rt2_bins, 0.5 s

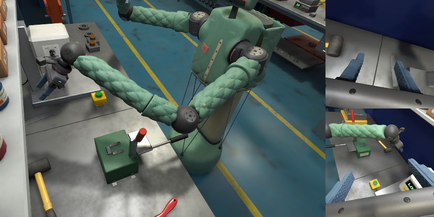R 669 -192 527, 53 70 -47, 83 -34 44, 110. L 1075 54 265, 70 -5 -71, -1 -100 6, 62. Camera 1016 829 851, -41 -59 -69, -87 48 11

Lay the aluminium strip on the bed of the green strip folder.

0 128 128 128 128 128 128 0 145 66 61 136 137 140 111
